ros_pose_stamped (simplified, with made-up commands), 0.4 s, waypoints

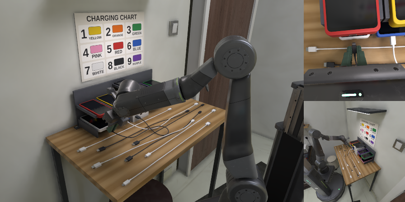R 433 -387 899, 24 -44 -87, -88 -47 0, 11. Camera 550 414 1384, -31 -86 -41, -94 34 2
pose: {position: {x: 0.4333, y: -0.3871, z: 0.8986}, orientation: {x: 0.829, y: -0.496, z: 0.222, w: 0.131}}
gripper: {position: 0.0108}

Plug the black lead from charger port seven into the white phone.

pose: {position: {x: 0.4318, y: -0.3875, z: 0.8987}, orientation: {x: 0.829, y: -0.496, z: 0.223, w: 0.131}}
gripper: {position: 0.0000}
